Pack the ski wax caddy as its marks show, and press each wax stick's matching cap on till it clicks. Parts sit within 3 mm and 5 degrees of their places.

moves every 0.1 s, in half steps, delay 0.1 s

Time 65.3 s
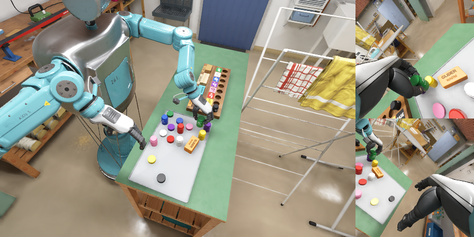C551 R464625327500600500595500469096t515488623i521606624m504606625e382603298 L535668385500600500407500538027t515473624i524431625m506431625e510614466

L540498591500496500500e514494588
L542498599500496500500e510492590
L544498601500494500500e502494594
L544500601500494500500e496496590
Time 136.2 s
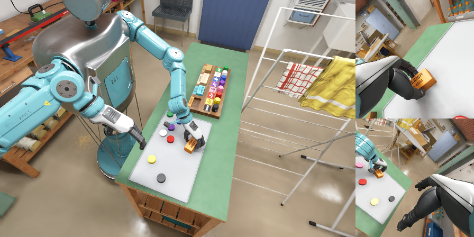C551 R464625327500600500595500469096t515488623i521606624m504606625e382603298 L526692365500600500416500554040t515480625i524426626m507425625e499633451

Lt500499499i500503499m500501499
Lt501490498i499506499m500503499
Lt502481496i499510498m499507498
Lt502476494i498512497m499510497
hold
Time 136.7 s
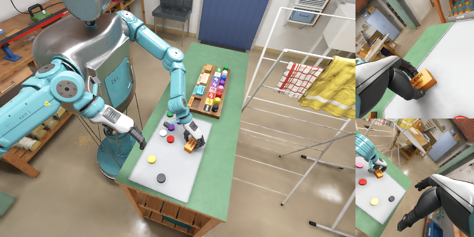C551 R464625327500600500595500469096t515488623i521606624m504606625e382603298 L526692365500600500416500554037t515480624i524428626m507427625e499633451

L500496500t502477494i498513497m500510497
L500484500
L502466502
L502442514
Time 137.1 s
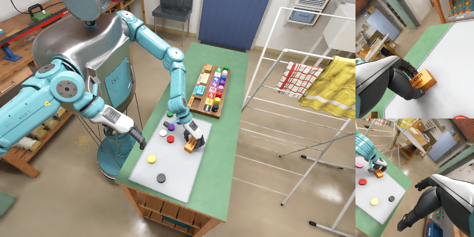C551 R464625327500600500595500469096t515488623i521606624m504606625e382603298 L526691365500600500416500554036t515479624i524428626m506428625e499633451

L505424528
L507422550500496500500e535460549
L511434572500490500500
L514456592502488502500
